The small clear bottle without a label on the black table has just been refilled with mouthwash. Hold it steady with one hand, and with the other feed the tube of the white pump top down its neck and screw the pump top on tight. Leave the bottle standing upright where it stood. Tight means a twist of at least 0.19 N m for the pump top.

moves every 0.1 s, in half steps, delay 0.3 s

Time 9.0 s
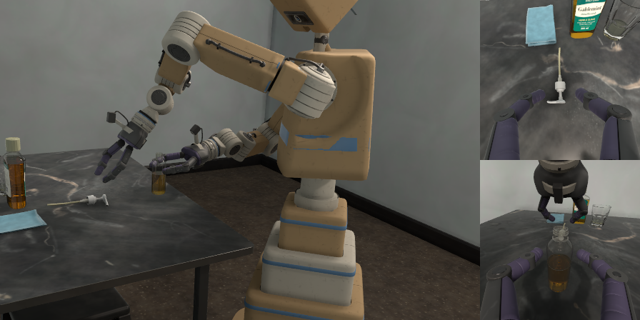C516 R452599565425519437436500576048t500467646i500532647e529597661 L420599541447577465445500584043t500530646i500471646e473512527

Rt500505500i500494500 L484538488501498502500t500501500i500497501
R503498501t500505500i500494500 L488526491
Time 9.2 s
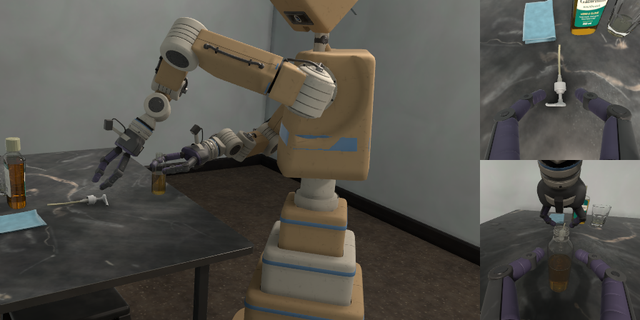C516 R452599565425519437436500576043t500470646i500530647e529597661 L418604539447577465445500583038t500529645i500473646e472515528

R503500501t500505500i500498500 L493514495t500502501
Rt500505498i500491497 L498506497
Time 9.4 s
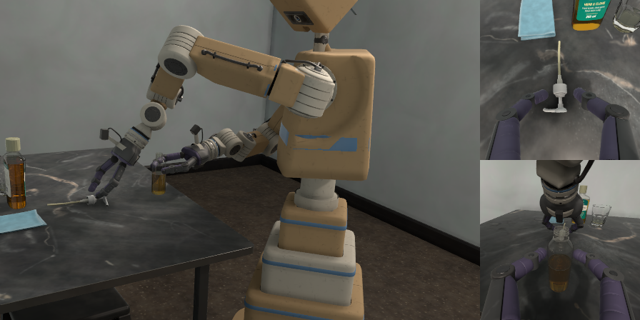C516 R452599565425519437436500576037t500473646i500526647e529597661 L416610538447577464445500583034t500527646i500476645e470519528

R503502501t500515494i500476490 L501502497
R503504501t500524490i500463482
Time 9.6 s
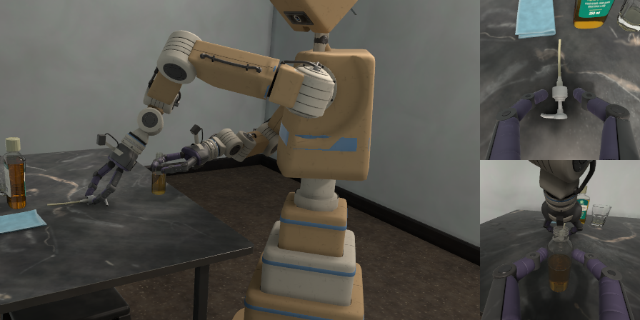C516 R452599565425519437436500576034t500475646i500525647e529597661 L415612537447577464444500583038t500528645i500473646e470522528

Rt500526489i500461481
Rt500526489
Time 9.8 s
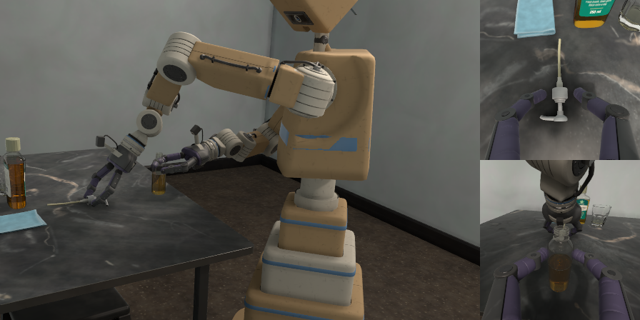C516 R452599565425518437436500576032t500475646i500525647e530597661 L414613537447577464444500583040t500529646i500472646e470523527

hold
hold
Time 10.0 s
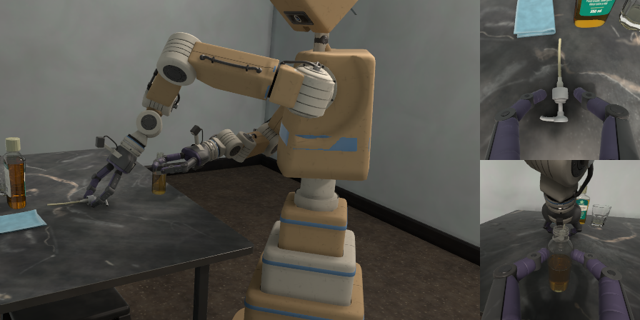C516 R452600565425518437436500576030t500476645i500523646e530597661 L414613537447577464444500583040t500529646i500472646e470523527

Lt500494500i500504500
hold
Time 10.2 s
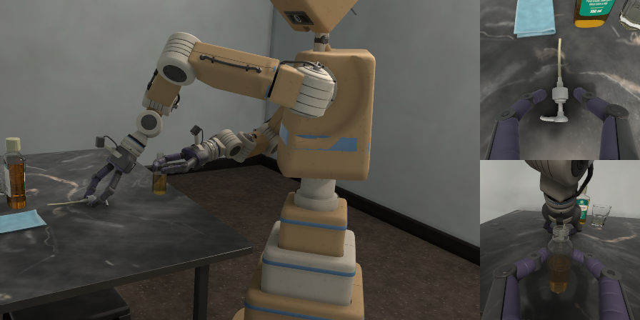C516 R452600565425518437436500576029t500476645i500523646e530597661 L414613537447577464444500583040t500529646i500472646e470523527

Lt500494500i500505500
Lt500494500i500504500
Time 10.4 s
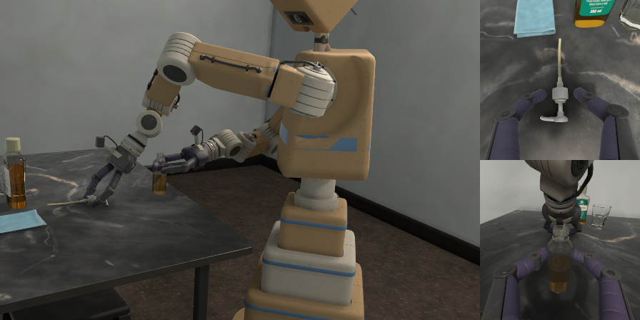C516 R452600565425518437436500576029t500477645i500523646e530597661 L414613537447577464444500583040t500528646i500472646e470523527

Lt500494500i500504500
Lt500494500i500504500
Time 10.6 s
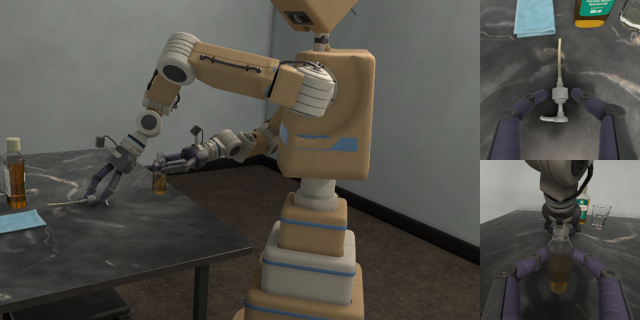C516 R452600565425518437436500576029t500477645i500523646e530597661 L414613537447577464444500583032t500524646i500475646e470523527

Lt500494500i500504500
Lt500494500i500504500
